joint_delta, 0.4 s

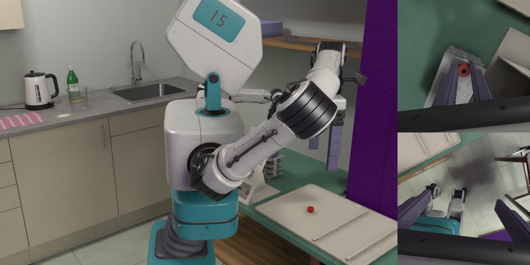R joints 144 37 -105 105 -44 98 -114, 342 -147 406, 0 0 -100, 0 -100 0, 128. L joints 84 87 -89 89 -90 85 -22, 390 554 119, 1 0 -100, -42 -91 0, 23. Torso joints 378. Base. Camera -12 -1095 821, 3 94 -34, 100 -5 -2

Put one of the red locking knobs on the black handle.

R499500499502499498501500 L478499520501496501004494 T501 B500500500
